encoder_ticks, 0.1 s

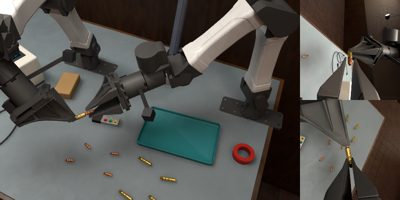R joints 9 24 67 76 53 58, 426 -108 210, 7 62 -78, 69 54 49, 8. L joints 56 6 129 -34 99 -111, 396 -71 211, 68 -71 -18, -17 -39 90, 17. Camera 740 208 736, -61 -24 -75, -38 93 1
2151,2326,2813,2916,2652,2707,8,2682,2111,3517,1662,3179,781,17

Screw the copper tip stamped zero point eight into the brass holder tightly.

2151,2326,2813,2916,2652,2707,0,2683,2108,3499,1686,3183,974,27
